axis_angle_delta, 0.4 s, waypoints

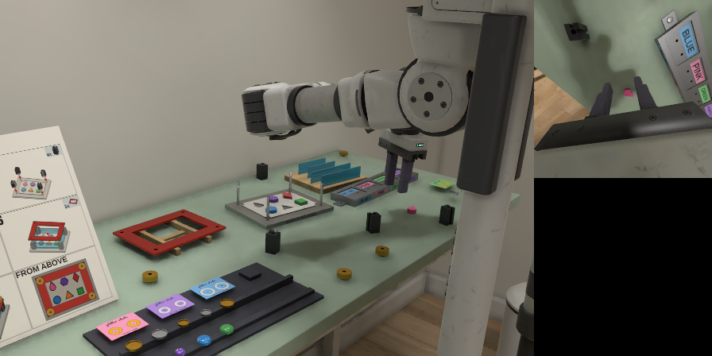R 511 -382 79, 5 2 -100, 92 -39 4, 39. Base. Camera -99 740 499, 63 -71 -32, -74 -67 3

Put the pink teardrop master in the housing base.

position: -2.2 -5.3 -2.2; rotation: -0.15 0.19 0.97 12.6
base: 0.0 0.0 0.0
